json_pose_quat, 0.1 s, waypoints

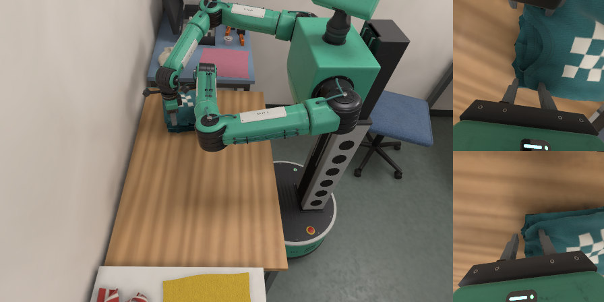R 627 -48 75, -4 5 -100, 20 -98 -6, 44. L 497 -92 71, 6 5 -100, 19 -98 -4, 42. Base. Camera 499 923 999, -8 -64 -76, -100 6 5
{"right": {"position": [0.627, -0.048, 0.075], "rotation": [0.027, -0.995, -0.099, 0.016], "gripper": 0.044}, "left": {"position": [0.497, -0.092, 0.071], "rotation": [0.024, -0.995, -0.094, -0.034], "gripper": 0.042}, "base": [0.000, 0.000, 0.000]}

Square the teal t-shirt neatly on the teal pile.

{"right": {"position": [0.627, -0.048, 0.069], "rotation": [0.023, -0.995, -0.099, 0.016]}, "left": {"position": [0.497, -0.092, 0.067], "rotation": [0.021, -0.995, -0.095, -0.033]}}
